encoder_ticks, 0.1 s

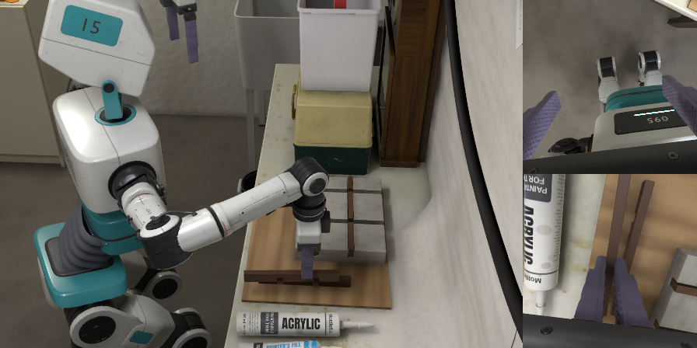R joints 21 114 -9 95 -66 100 27, 318 -539 943, 0 -1 -100, 44 90 -1, 11. L joints 164 16 -112 72 -23 115 -123, 291 92 1194, 0 0 -100, 0 -100 0, 128. Torso joints 194. Base. Camera -203 -1470 2055, 32 71 -62, 90 -43 -2
2285,3348,1940,3134,1294,3187,2356,11,3914,2231,773,2863,1785,3358,649,128,194,0,0,2048

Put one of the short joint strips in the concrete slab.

2213,3375,2014,3105,1330,3197,2237,0,3914,2231,773,2865,1786,3357,650,128,195,0,0,2048
